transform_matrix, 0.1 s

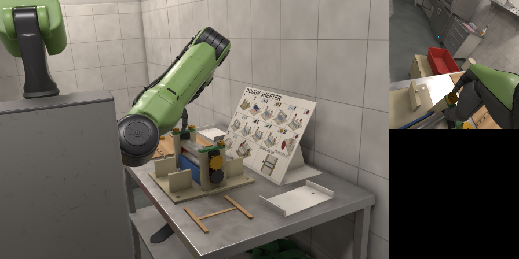R 543 -391 170, 0 1 -100, 70 72 1, 23, tips 15 20 124, 16 72 125, 6 43 74, -10 40 66. Base. Camera -683 -71 533, 91 -29 -28, -32 -95 -6
matrix: -0.716 0.698 0.002 0.543 0.698 0.716 0.014 -0.391 0.008 0.011 -1.000 0.170; gripper: 0.023; thumb: 0.015 0.020 0.124; index: 0.016 0.072 0.125; middle: 0.006 0.043 0.074; ring: -0.010 0.040 0.066
base: 0.000 0.000 0.000

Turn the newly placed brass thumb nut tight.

matrix: -0.715 0.699 -0.003 0.545 0.699 0.715 0.006 -0.386 0.006 0.003 -1.000 0.169; gripper: 0.016; thumb: 0.016 0.026 0.123; index: 0.016 0.066 0.124; ring: -0.010 0.040 0.065
